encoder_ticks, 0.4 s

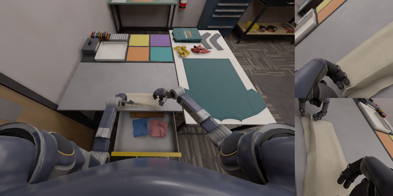R joints 48 31 -84 79 42 -48 -19, 492 -82 825, 0 0 -100, 71 71 0, 21, tips 15 29 124, 24 65 125, 6 65 125, -10 40 66, -22 39 60. L joints 48 3 -51 82 -1 -46 5, 485 188 785, 0 0 -100, -100 0 0, 27, tips 15 -26 124, 24 -68 125, 6 -68 125, -10 -40 66, -21 -39 59. Torso joints 687. Base. Head 0 60. Camera 100 0 1531, 50 0 -87, 0 -100 0
2592,2400,1098,2944,2529,1503,1832,21,15,29,124,24,65,125,6,65,125,-10,40,66,-22,39,60,2592,2078,1462,2979,2039,1521,2102,27,15,-26,124,24,-68,125,6,-68,125,-10,-40,66,-21,-39,59,687,0,0,2048,2049,2731

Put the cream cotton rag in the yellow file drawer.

2592,2400,1098,2945,2529,1503,1833,21,15,29,124,24,65,125,6,65,125,-10,41,66,-21,39,59,2592,2078,1462,2979,2039,1520,2102,12,15,-32,124,24,-59,125,6,-59,125,-10,-40,66,-21,-39,59,687,0,0,2048,2051,2731
